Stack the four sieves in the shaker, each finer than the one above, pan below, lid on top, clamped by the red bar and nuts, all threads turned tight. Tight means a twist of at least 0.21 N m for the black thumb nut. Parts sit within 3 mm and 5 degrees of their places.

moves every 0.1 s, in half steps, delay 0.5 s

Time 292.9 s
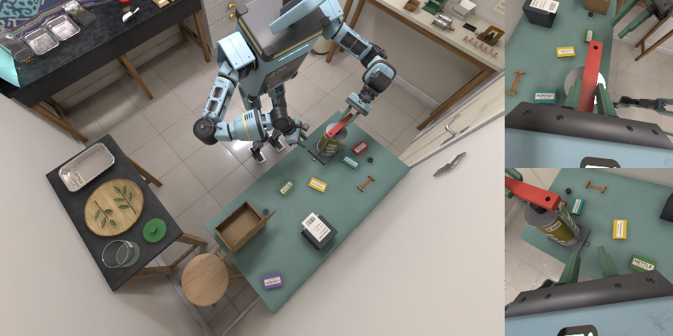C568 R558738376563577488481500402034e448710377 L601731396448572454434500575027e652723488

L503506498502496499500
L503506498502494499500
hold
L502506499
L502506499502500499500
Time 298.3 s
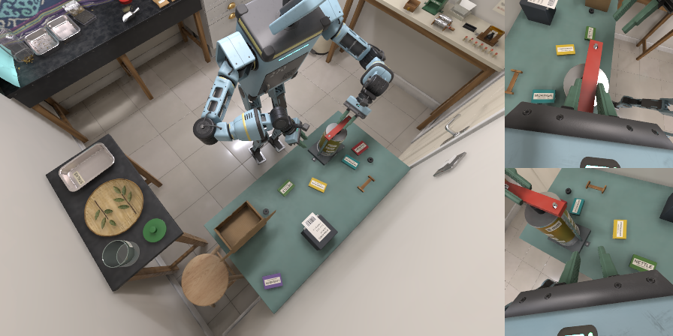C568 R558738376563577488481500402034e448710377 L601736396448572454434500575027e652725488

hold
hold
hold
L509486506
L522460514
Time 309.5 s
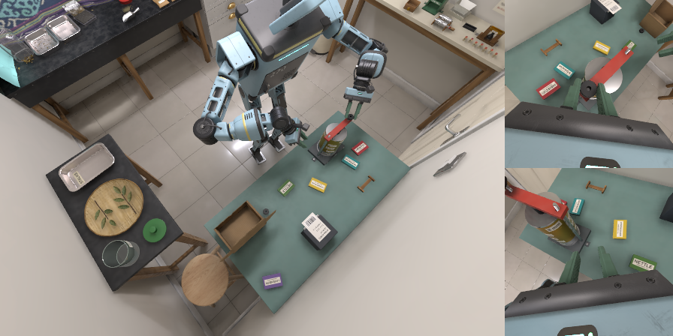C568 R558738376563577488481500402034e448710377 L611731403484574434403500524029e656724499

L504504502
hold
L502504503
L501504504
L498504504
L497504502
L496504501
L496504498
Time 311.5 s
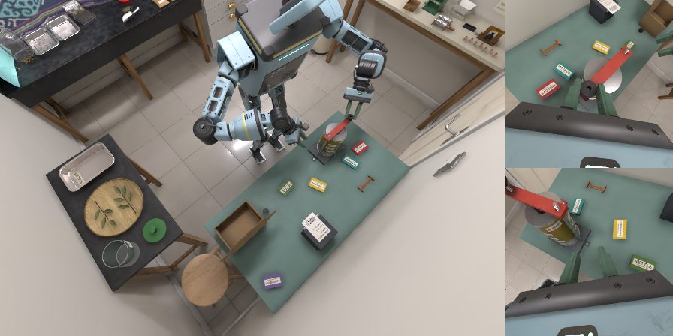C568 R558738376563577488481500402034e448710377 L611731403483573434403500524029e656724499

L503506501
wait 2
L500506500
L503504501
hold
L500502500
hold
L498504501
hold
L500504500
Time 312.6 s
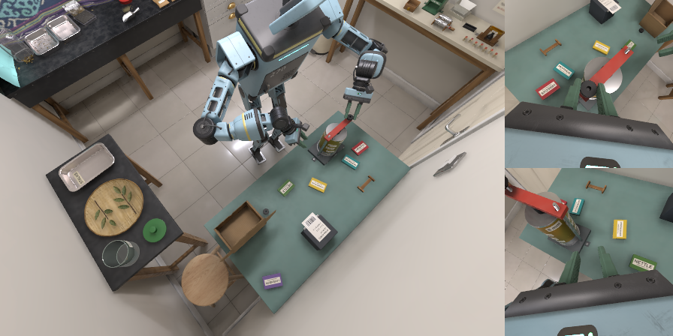C568 R558738376563577488481500402034e448710377 L611732403484574434403500524029e656724499

L500506500503500501500
L500506500
R500500500 L500504500502500499500
L501504502
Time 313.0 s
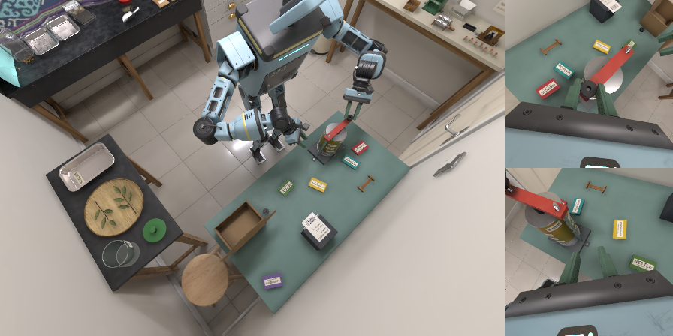C568 R558738376563577488481500402034e448710377 L611732403484574435403500524029e656724499

L501506502
L501508502502498499500
hold
hold
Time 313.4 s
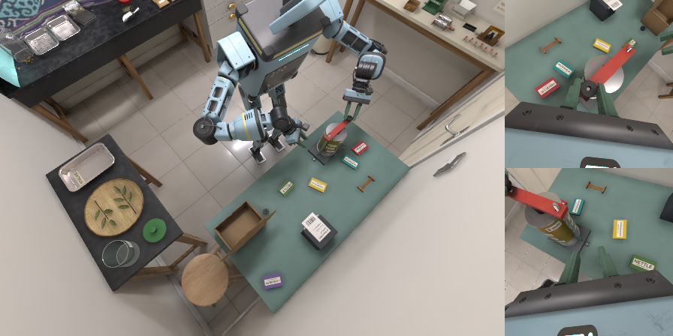C568 R558738376563577488481500402034e448710377 L611733403484575435403500524029e656725499

L500506500
L500506500504500499500
hold
L500500500500500500500
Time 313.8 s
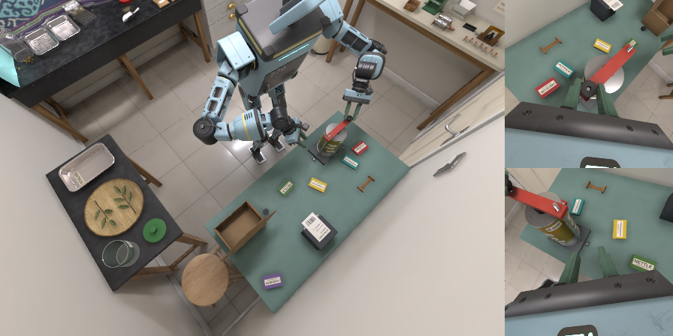C568 R558738376563577488481500402034e448710377 L611733403484574435403500523029e656725499

hold
R500500500
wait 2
L500500500500500500515
hold
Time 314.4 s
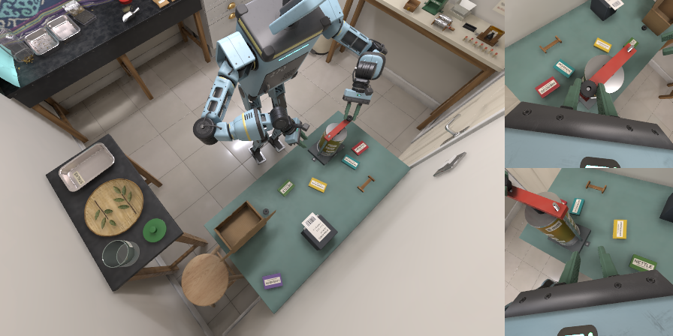C568 R558738376563577488481500402034e448710377 L611733403485575436403500523029e656725498

hold
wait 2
L502502499510494501500
L502502499523488499500
L500502500531486499500
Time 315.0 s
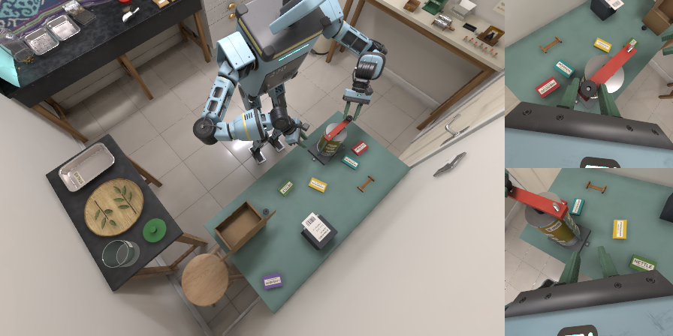C568 R558738376563577488481500402034e448710377 L611733403485575436403500523042e656725498

L501502502532486498500
L502502503532486498500
L501502504532486498500
L499502503532486498500e486464454
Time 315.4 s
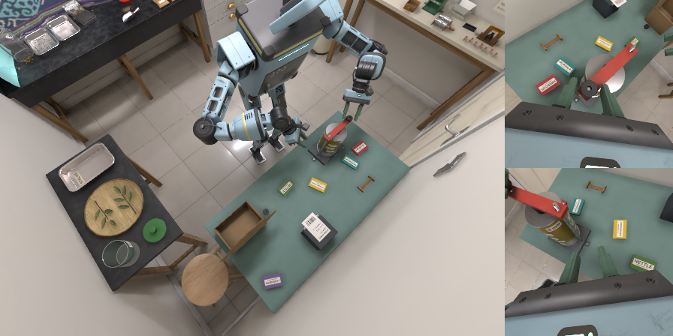C568 R558738376563577488481500402034e448710377 L611733403486578439402498520044e656724497

L500504500532486498500e489454459
L501502502532486498500e489450462
L501502504532484498500e487450466
L498502504532484498500e484452465
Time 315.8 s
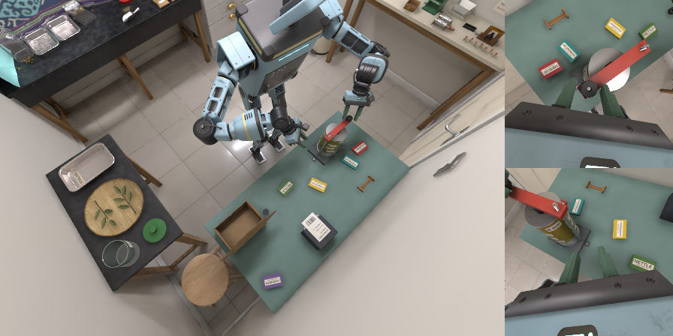C568 R558738376563577488481500402034e448710377 L612734404493591459400496509044e653718486

L499502503531486499500e482456466
L499502503521492498500
hold
hold
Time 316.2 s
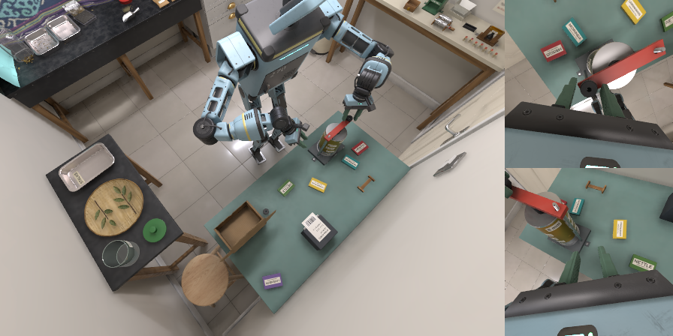C568 R558738376563577488481500402034e448710377 L612734404498598482400497497044e650709477

L500500500500500500473
Le501492502
hold
hold
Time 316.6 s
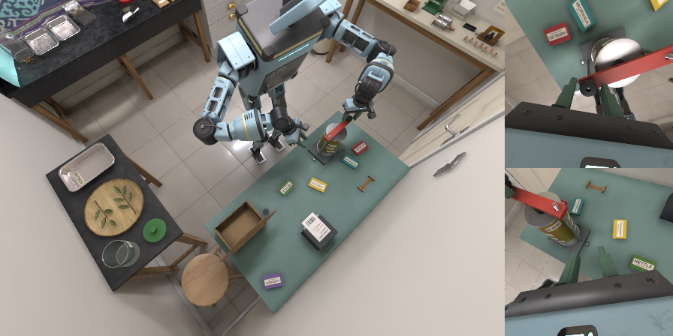C568 R558738376563577488481500402034e448710377 L611735405500600500401500489044e647701470

L500500500500502500500e504492502
L499500498500538500500e507466507
L500502500500582500500e507462507
L500502500500604500500
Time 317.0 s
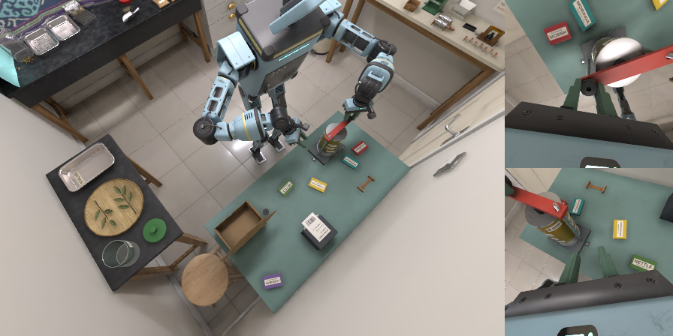C568 R558738376563577488481500402034e448710377 L611735405500600500401500489028e647700470

L500502500500610500500
L500502500500612500500
L500502500500610500500
L500502500500610500500
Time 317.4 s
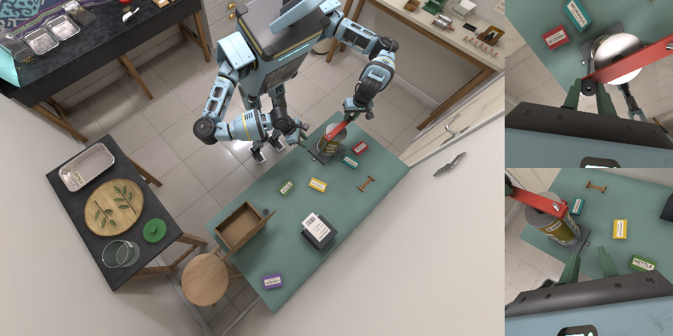C568 R558738376563577488481500402034e448710377 L611735405500600500400500509028e648696471

L500502500500608500500
L502502499500574500500
L501502497500530500500
hold
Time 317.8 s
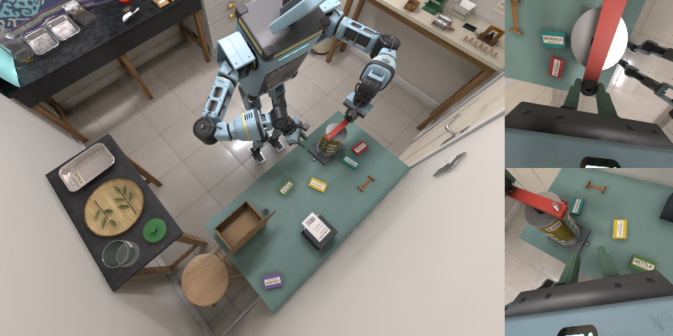C568 R558738376563577488481500402034e448710377 L611735405500600500439500579028e648694471

hold
L502502499500500500514
hold
hold
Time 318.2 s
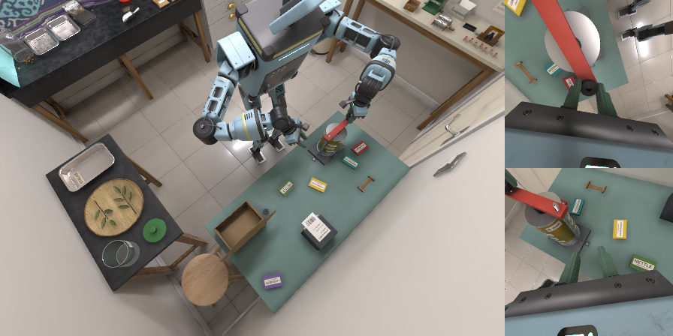C568 R558738376563577488481500402034e448710377 L611735405499600500498500600028e648694471

hold
L493498500
L478498496
L472500490
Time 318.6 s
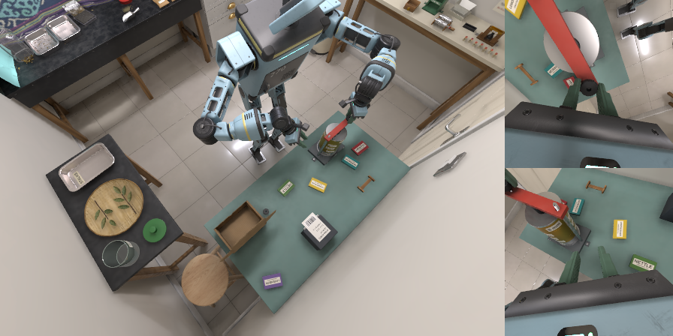C568 R558738376563577488481500402034e448710377 L611735405499600500499500600037e648694471

L481500486
L497500485
L517500496
L530500502
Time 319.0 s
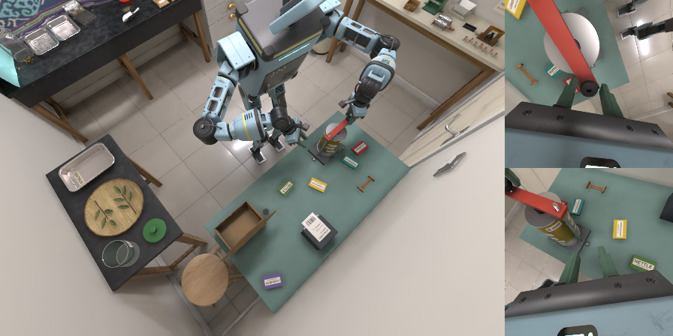C568 R558738376563577488481500402034e448710377 L610735405499600500499500600042e648694471

L540500499
L540500495499500498500
L534500487
L528500477
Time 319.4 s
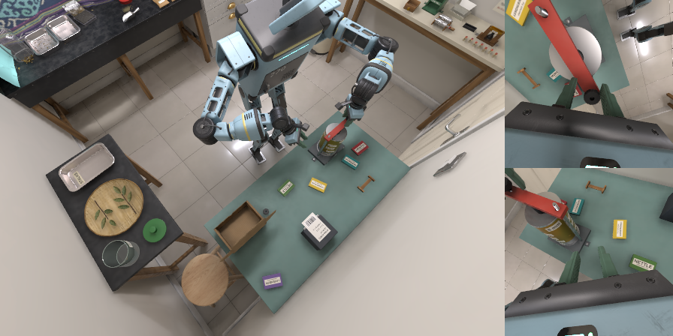C568 R558738376563577488481500402034e448710377 L607735402499600500499500600043e645694468

L515500466
L499500460
L485500464
L476500475
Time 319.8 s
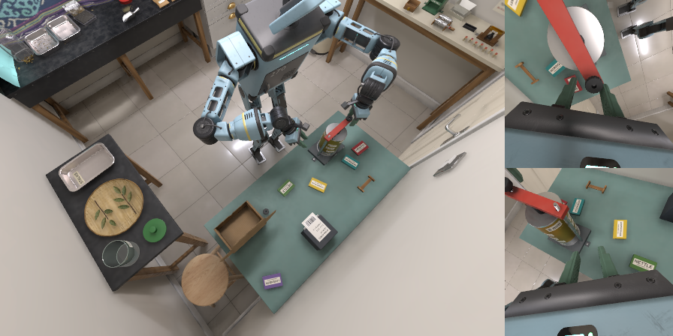C568 R558738376563577488481500402034e448710377 L614735403500600501499499600044e647694471

L465500487
L460500498
L462500504
L466500511
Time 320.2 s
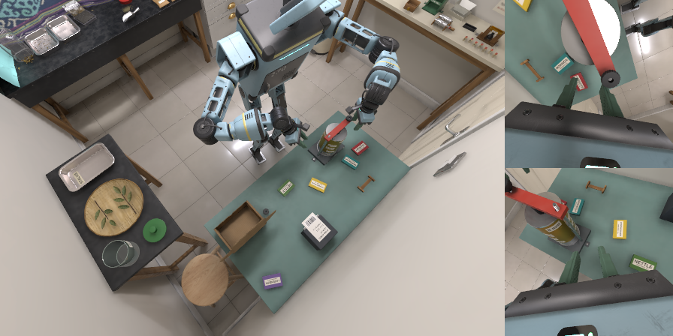C568 R558738376563577488481500402034e448710377 L617735396500600500499500600042e645693468

L473500521
L484500533
L498500540
L510500537
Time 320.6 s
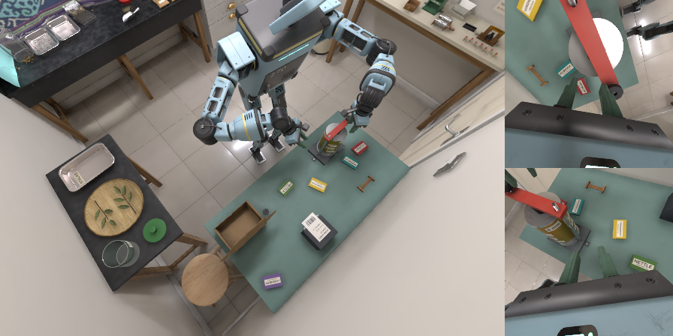C568 R558738376563577488481500402034e448710377 L611735394500600500499500600041e641693464

L522500526
L537502516
L545500506
L543500495
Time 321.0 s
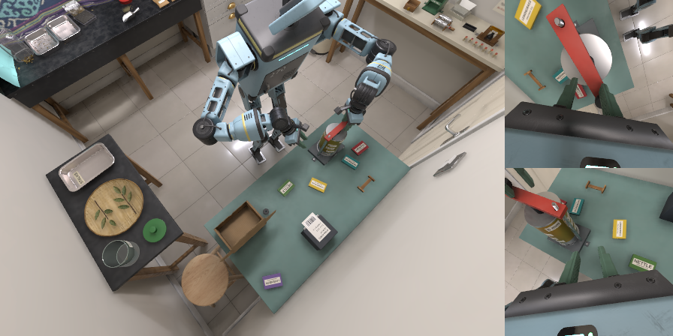C568 R557738376563577488481500402034e447710377 L606735398500600499499501600041e642694464

L535500488
L528500481
L518500469
L505500461
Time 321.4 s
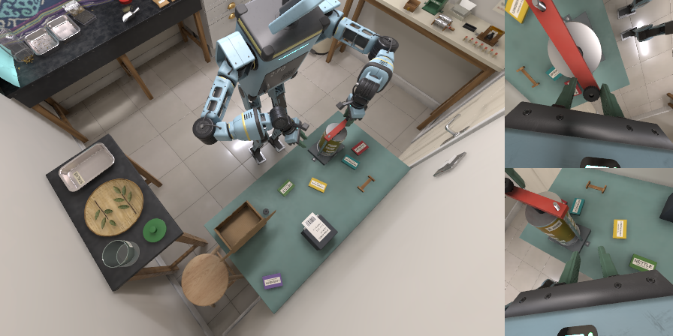C568 R558738376563577488481500402034e448710377 L610735403500600500499500600043e646694469

L489500462
L481500472
L468500485
L462500494
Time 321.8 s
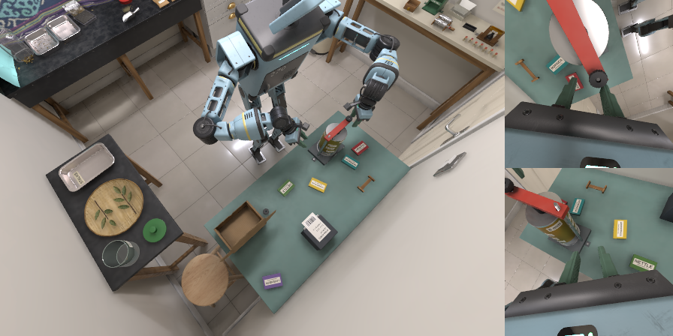C568 R558738376563577488481500402034e448710377 L617735401500600501499499600043e647694471

L460500501
L464500507
L469500518
L479500529
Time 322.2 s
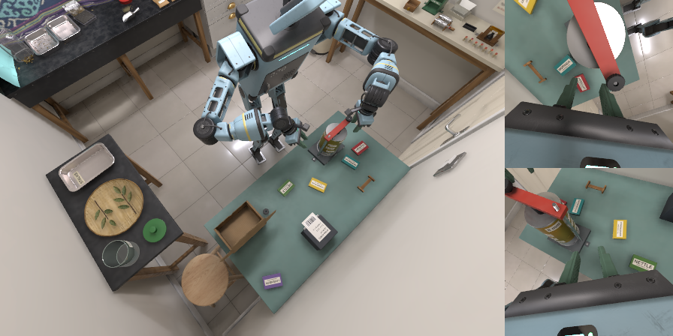C568 R558738376563577488481500402034e448710377 L616735394501600500499500600041e643693466

L491500537
L506500537
L520500530
L531500520
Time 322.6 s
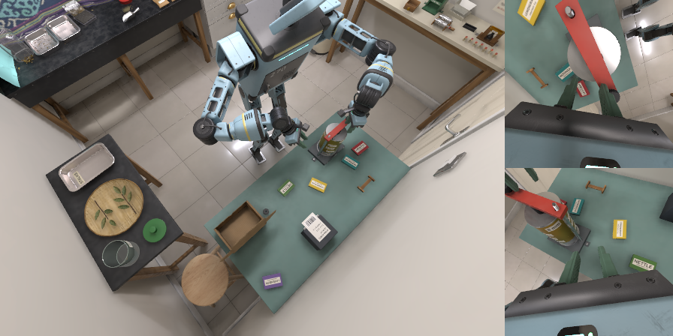C568 R558738376563577488481500402034e448710377 L608735394500600499499501600040e641693463

L540500509
L543500500
L540500492
L530500494
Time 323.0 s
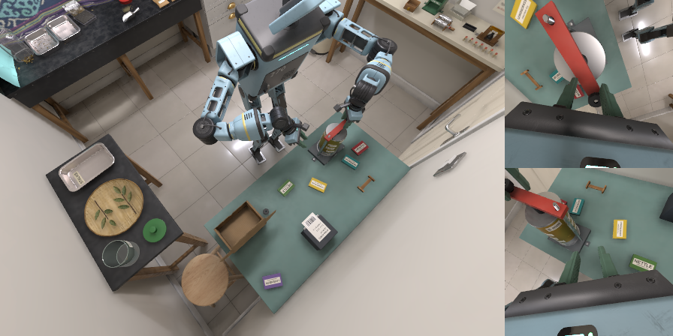C568 R558738376563577488481500402034e447710377 L606735401500600499499501600042e644694466

L514500503
L498500511
L479500512
L471498507
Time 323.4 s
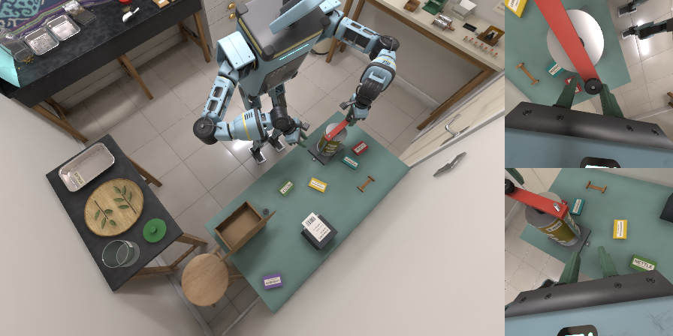C568 R558738376563577488481500402034e448710377 L613736403500600500499500600043e647695470

L481498503
L494500499
hold
hold
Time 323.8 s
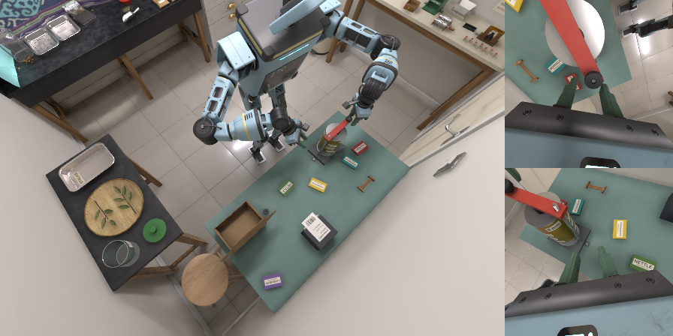C568 R558738376563577488481500402034e448710377 L615736404500600500499500600042e649695472

L500500500500454500503
L500500500500406500500
L500500500500390500500e501496502
L500500500498388501500
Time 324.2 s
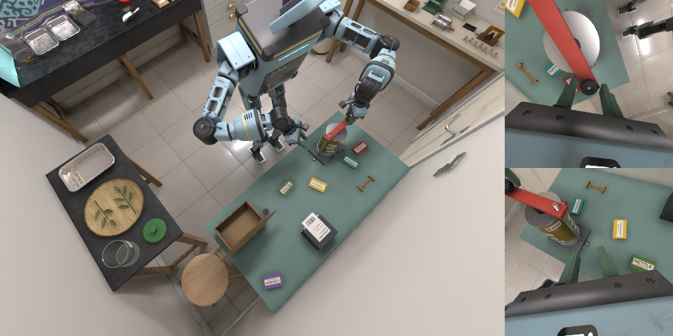C568 R558738376563577488481500402034e448710377 L611735405500600500499500600042e648695471

L500500500498388501500
L500500500500390500500
L500500500500390500500
L500500500500388500500
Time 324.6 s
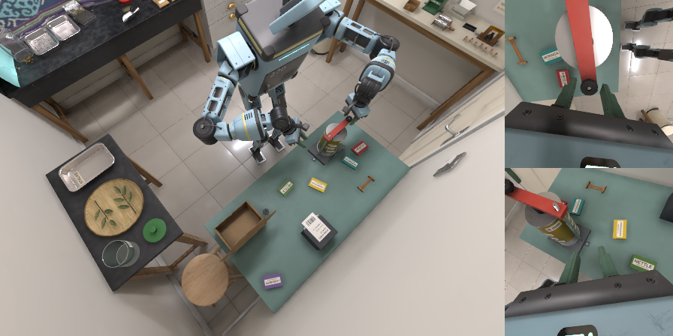C568 R558738376563577488481500402034e448710377 L611735405500600500456500590045e648695471

L501500502500388500500
L500500500498390501500
L500500500498390501500
L500500500500396500500
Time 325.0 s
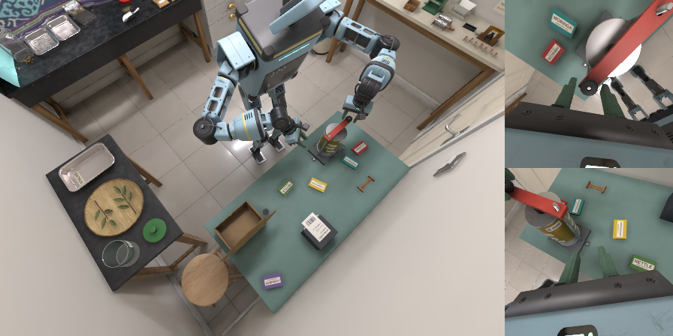C568 R558738376563577488481500402034e448710377 L612735405500600500404500528045e648695471

L500500500500434500500
hold
hold
L500500500500500500472
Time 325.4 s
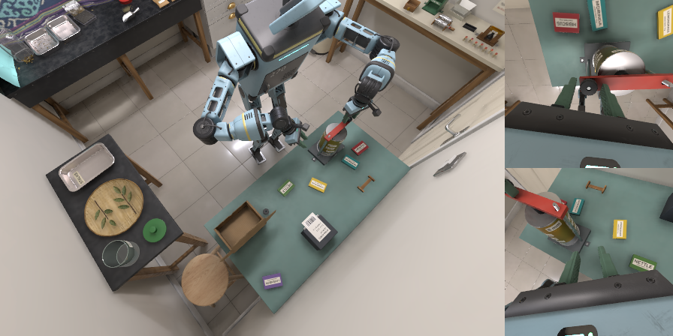C568 R558738376563577488481500402034e448710377 L612735405500600499415500447045e648695471

hold
hold
hold
L500500500500504500500
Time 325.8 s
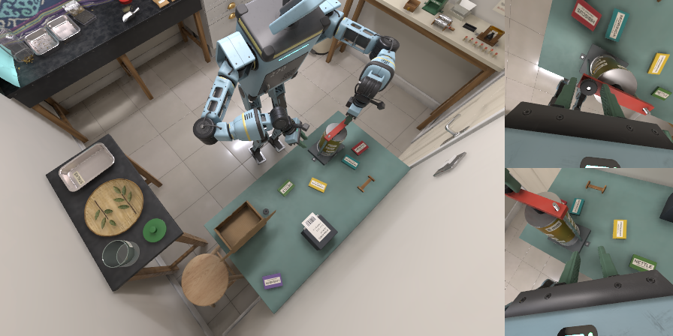C568 R558738376563577488481500402034e448710377 L612735405500600499442500418045e648696471

L500500500500522500500
L500500500500542500500
L500500500500552500500
L500500500500554500500
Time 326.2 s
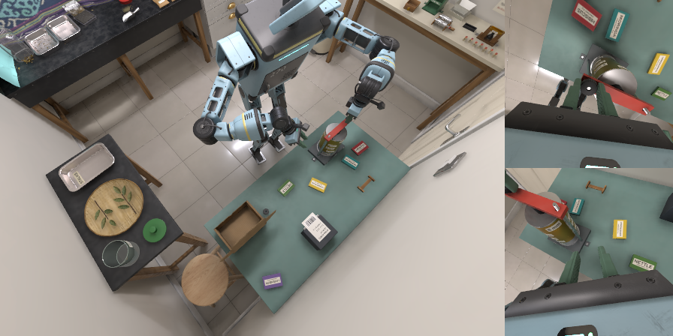C568 R558738376563577488481500402034e448710377 L612735405500600499442500418029e648696471

L500500500502554499500
L500500500502552499500
L500500500500552500500
L500500500500552500500
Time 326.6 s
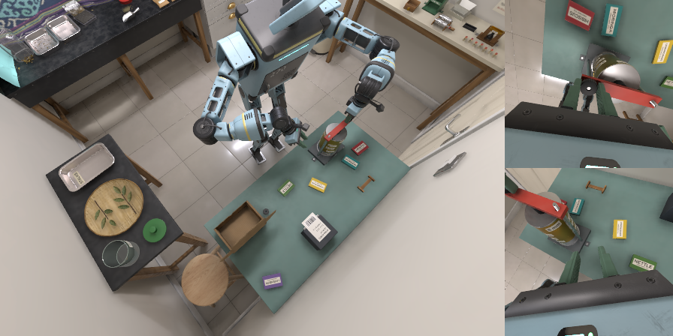C568 R558738376563577488481500402034e448710377 L612735405500600499426500432029e648696471

L500500500500552500500
L500500500500552500500
L500500500500554500500
L500500500500554500500
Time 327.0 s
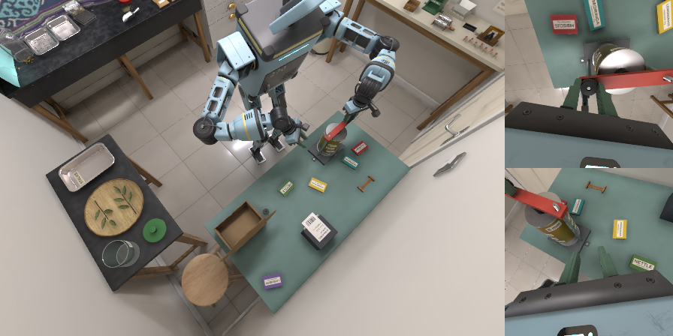C568 R558738376563577488481500402034e448710377 L612735405500600500406500467029e648696471

L500500500500552500500
L500500500500552500500
L500500500500552500500
L500500500499552498500
